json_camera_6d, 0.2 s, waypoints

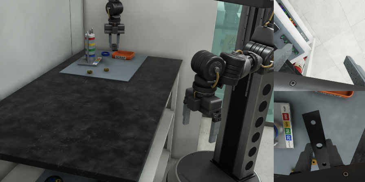R -129 -261 1722, -4 92 40, 99 -2 14, 29. L 191 118 932, -4 92 39, 51 36 -78, 110. Base. Camera 1348, 4 -92 -39
{"right": {"position": [-0.129, -0.261, 1.722], "rotation": [-0.142, -0.399, 0.906, 0.989, -0.022, 0.145], "gripper": 0.029}, "left": {"position": [0.191, 0.118, 0.932], "rotation": [0.858, -0.170, 0.485, 0.512, 0.358, -0.780], "gripper": 0.110}, "base": [0.000, 0.000, 0.000]}

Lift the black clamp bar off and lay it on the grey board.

{"right": {"position": [-0.132, -0.209, 1.744], "rotation": [-0.193, -0.400, 0.896, 0.980, -0.035, 0.195], "gripper": 0.023}, "left": {"position": [0.191, 0.118, 0.932], "rotation": [0.858, -0.169, 0.485, 0.512, 0.359, -0.780], "gripper": 0.110}, "base": [0.000, 0.000, 0.000]}
